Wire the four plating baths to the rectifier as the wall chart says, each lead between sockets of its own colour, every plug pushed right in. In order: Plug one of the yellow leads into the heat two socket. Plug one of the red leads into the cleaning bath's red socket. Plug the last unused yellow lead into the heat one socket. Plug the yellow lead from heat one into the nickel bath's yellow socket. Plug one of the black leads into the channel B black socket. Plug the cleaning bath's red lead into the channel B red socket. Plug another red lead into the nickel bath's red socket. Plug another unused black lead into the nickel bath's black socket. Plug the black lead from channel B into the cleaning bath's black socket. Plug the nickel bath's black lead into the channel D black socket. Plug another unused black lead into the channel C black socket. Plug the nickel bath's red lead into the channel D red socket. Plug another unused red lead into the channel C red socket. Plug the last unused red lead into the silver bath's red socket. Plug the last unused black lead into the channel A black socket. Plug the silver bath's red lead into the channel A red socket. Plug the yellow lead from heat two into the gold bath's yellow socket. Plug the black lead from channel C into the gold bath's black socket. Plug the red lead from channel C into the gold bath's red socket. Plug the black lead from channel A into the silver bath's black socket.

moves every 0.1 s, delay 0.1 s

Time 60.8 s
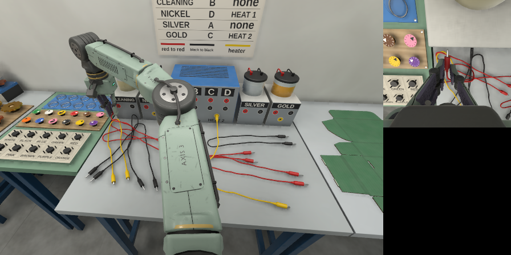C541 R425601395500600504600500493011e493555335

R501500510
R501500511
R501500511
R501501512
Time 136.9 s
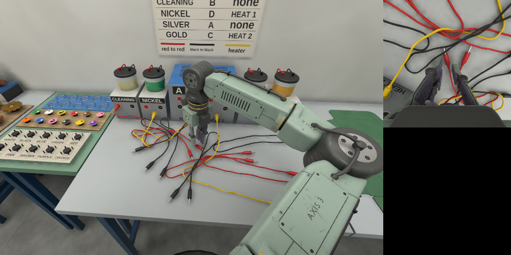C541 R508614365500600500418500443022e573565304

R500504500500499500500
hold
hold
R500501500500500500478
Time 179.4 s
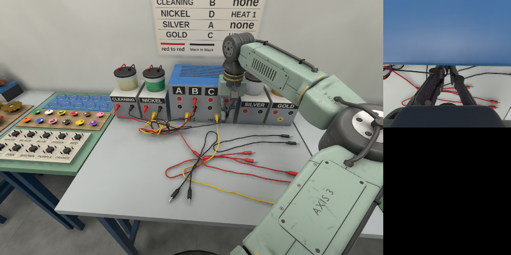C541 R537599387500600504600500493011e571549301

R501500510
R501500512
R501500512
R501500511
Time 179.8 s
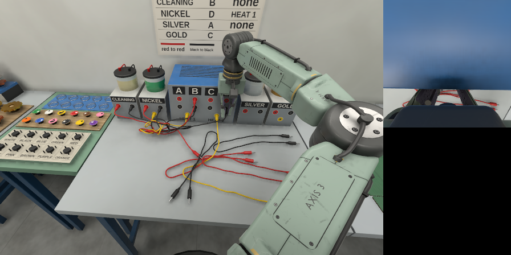C541 R537599390500600503600500493011e568550304

R501501510
hold
R501501503
R501501501
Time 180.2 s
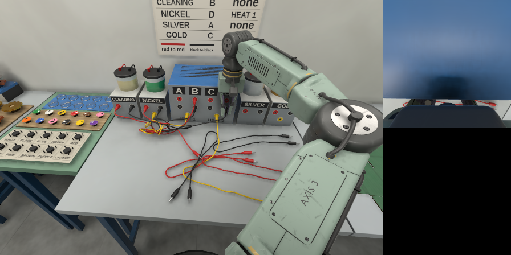C541 R538599392500600502600500493011e567551306

R501500500
hold
hold
R500500501501501500510
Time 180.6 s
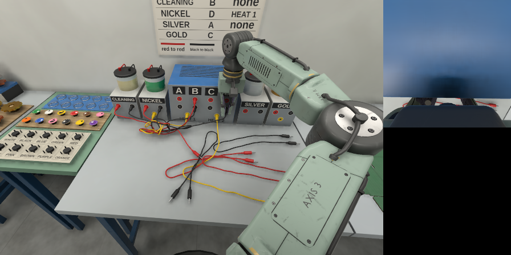C541 R538599391500600504600500493011e568550305

R500500501501501500508
hold
hold
hold
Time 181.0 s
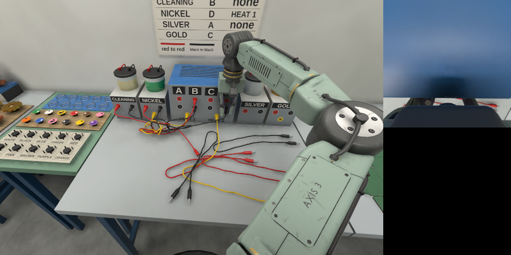C541 R538599392500600504600500492019e568551305

hold
R500486499e497490499
R500472496500501500500e496484497
R501467483500507500500e502480487
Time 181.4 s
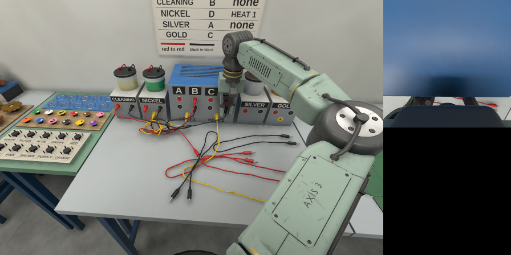C541 R538598391500600504600500492019e568549304

R504476471499515500529e510482477
R520491473499519500500e515489474
R537504484499520500500e516499478
R548513492499520500500e515505482
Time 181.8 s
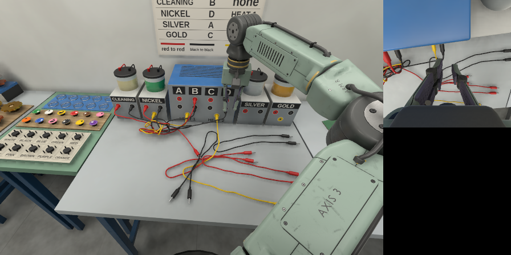C541 R540588383501600504597500475023e571542297

R546513496500523500500e512505486
R529508498500535501500e505500491
R511503499501549502500e501497496
R501500500501556502500e501502500
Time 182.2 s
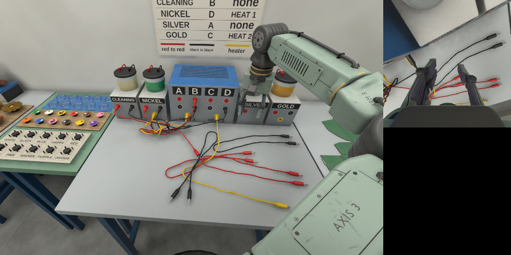C541 R557592380502600503581501441048e575544291

R503501500501555501500
R520506499500542501500
R538511498499530500500
R549513497499522500500e506506494
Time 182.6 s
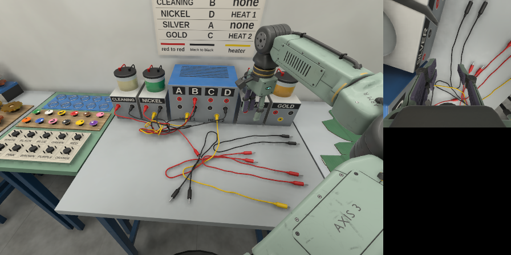C541 R561593380502600503522503402048e576544290

R548514497499519499500e505505496
R541517497499516499500e504506499
R532520497499513499500
R519518499499507500500
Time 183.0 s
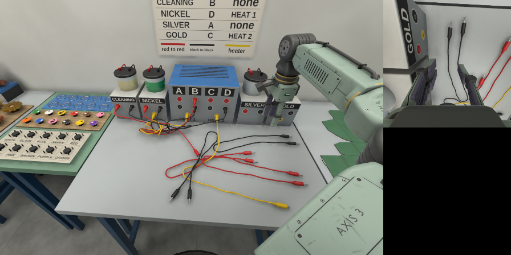C541 R579599379503600500493501400048e578547289

R510512499
R504506500
R501503500
R500501500
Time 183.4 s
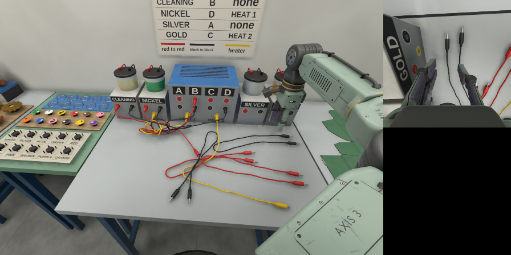C541 R585605378503600499487500401048e579550288

hold
hold
hold
R500500500500500500470
hold
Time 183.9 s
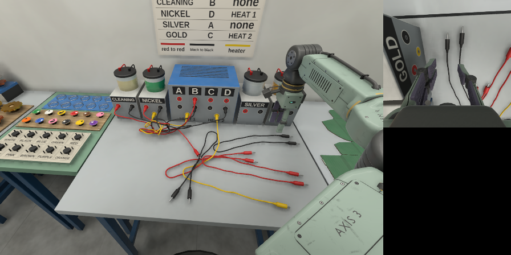C541 R585605378503600499487500401048e579550288

hold
hold
hold
hold
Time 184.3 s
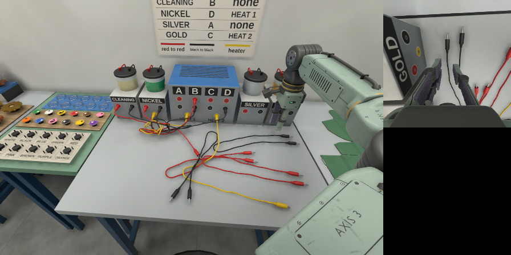C541 R585605378503600499487500401021e579550288

hold
hold
R503504500
R509510499
R513516498500501500500
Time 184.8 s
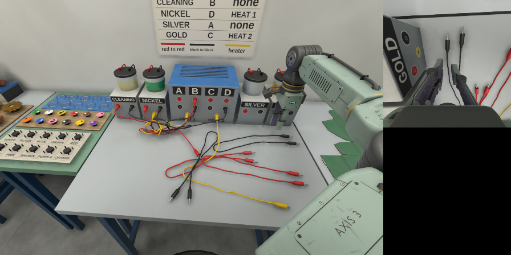C541 R586606378503600499487500401018e579551288

R515518498
R514519498
R513519498
R509517499501501499500
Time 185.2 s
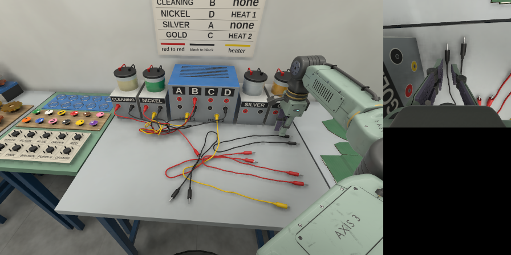C541 R592613377503600499486500401018e581555288

R505512500
R501506500
Re500498500
hold
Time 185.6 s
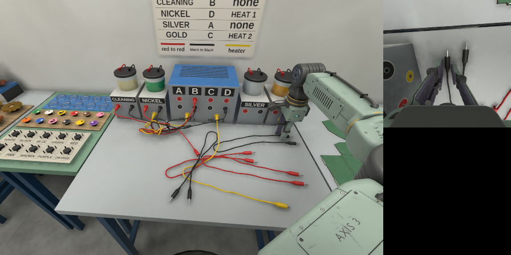C541 R593618377504600500485501401018e582558287

hold
R499500500500500500482
hold
hold
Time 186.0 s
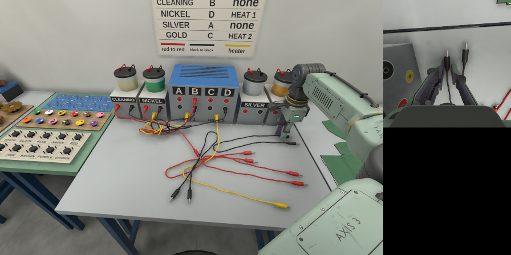C541 R593618377504600500485501401013e582557287

hold
hold
hold
hold
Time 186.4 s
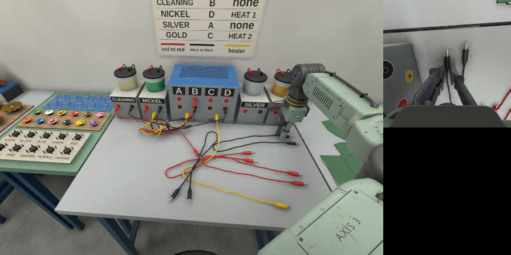C541 R593618377504600500485501401011e582557287

hold
R497487501
R493474501500498500500
R488466501500492500500
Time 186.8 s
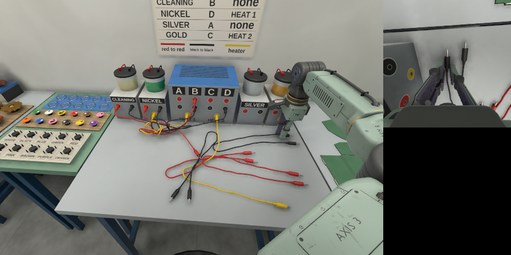C541 R592615377504600500485501401010e582557287

R486468501500485500500e494483501
R483471501499481500500
R479474500499480500500
R475479500500480500500
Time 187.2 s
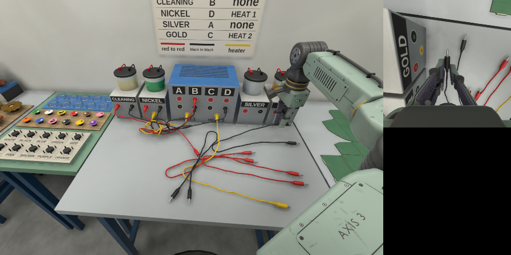C541 R586601378504600501506500400010e580550287

R471484500500480500500
R469490500500481500500e497493501
R466494501500480500500e497494502
R466498500500480500500e498497503
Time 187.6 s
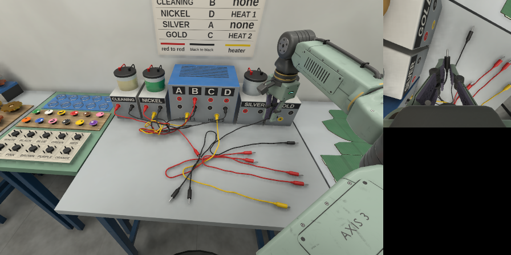C541 R574595378504600502534500406010e579546287

R466499500500480501500e498500504
R466500500500481501500e498501504
R465500500500480500500e496499507
R465500500500480500500
